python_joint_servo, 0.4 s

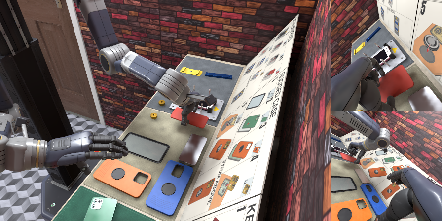R joints 82 4 -46 109 69 -86 -65, 436 -226 143, 40 36 -85, 63 56 53, 96, tips 15 -12 123, 21 106 124, 4 106 125, -13 107 122, -28 104 102. L joints -29 46 5 49 -39 -108 106, 546 97 46, 0 0 -100, -3 -100 0, 32, tips 15 -14 111, 16 -79 111, 6 -44 66, -10 -42 59, -21 -40 53. Torso joints 609. Base. Camera 755 -508 635, -34 67 -66, 91 42 -3
right.servo_j([1.439, 0.072, -0.809, 1.900, 1.208, -1.503, -1.137])
right.gripper.move(0.096)
right.move_thumb(0.015, -0.012, 0.123)
right.move_index(0.021, 0.106, 0.124)
right.move_middle(0.004, 0.106, 0.125)
right.move_ring(-0.013, 0.107, 0.122)
right.move_little(-0.028, 0.104, 0.102)
left.servo_j([-0.504, 0.807, 0.081, 0.856, -0.677, -1.889, 1.857])
left.gripper.move(0.032)
left.move_thumb(0.015, -0.014, 0.111)
left.move_index(0.016, -0.079, 0.111)
left.move_middle(0.006, -0.044, 0.066)
left.move_ring(-0.010, -0.042, 0.059)
left.move_little(-0.021, -0.040, 0.053)
torso.move(0.609)
base.move(0.000, 0.000, 0.000)

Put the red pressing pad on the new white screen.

left.servo_j([-0.503, 0.817, 0.077, 0.883, -0.682, -1.919, 1.835])
left.gripper.move(0.017)
left.move_thumb(0.015, -0.024, 0.108)
left.move_index(0.017, -0.069, 0.108)
left.move_middle(0.006, -0.045, 0.064)
left.move_ring(-0.010, -0.043, 0.057)
left.move_little(-0.022, -0.041, 0.052)
